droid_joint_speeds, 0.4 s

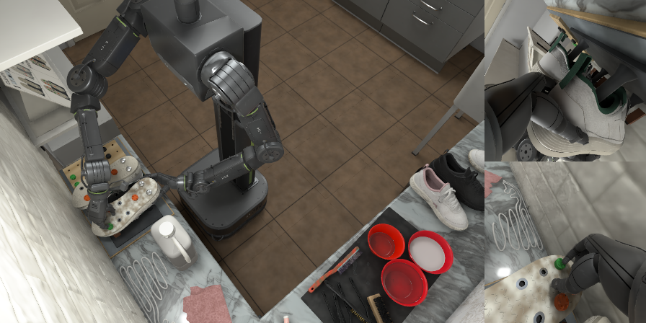R joints 66 0 -95 63 48 -48 47, 544 128 177, -8 0 -100, 85 52 -7, 18, tips 13 18 105, 13 61 105, 5 36 62, -8 34 55, -18 33 50. L joints -20 19 -26 89 -10 32 -75, 392 98 128, 100 1 7, 0 100 0, 68, tips 15 7 104, 17 -72 106, 3 -76 106, -11 -77 103, -22 -78 90. Torso joints 862. Base. Camera 463 710 1271, -32 -37 -87, -76 65 0

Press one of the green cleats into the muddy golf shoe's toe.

[0.14, 0.50, 0.04, 0.79, -0.11, -0.26, 0.25, 0.78, 0.000, 0.000, 0.000, 0.000, 0.000, 0.000, 0.000, 0.000, 0.000, 0.000, 0.000, 0.000, 0.000, 0.000, 0.000, -0.02, 0.00, 0.00, 0.01, 0.00, 0.00, -0.01, 0.35, -0.003, 0.002, -0.002, 0.000, 0.000, 0.000, 0.001, -0.003, -0.003, 0.000, 0.000, 0.000, -0.003, 0.014, 0.004, 0.001, 0.000, 0.000, 0.000]
